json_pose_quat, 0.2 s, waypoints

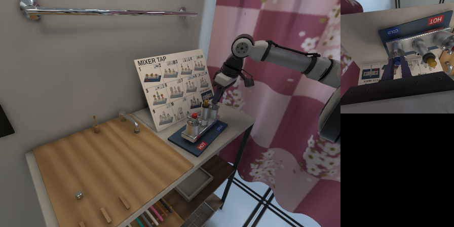R 650 -164 133, 21 7 -97, -30 95 0, 18. Base. Camera 232 351 451, 70 -49 -53, -54 -84 5
{"arm": {"position": [0.650, -0.164, 0.133], "rotation": [0.111, -0.149, 0.982, 0.019], "gripper": 0.018}, "base": [0.000, 0.000, 0.000]}

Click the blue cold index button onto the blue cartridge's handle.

{"arm": {"position": [0.652, -0.164, 0.132], "rotation": [0.106, -0.148, 0.983, 0.019], "gripper": 0.000}}
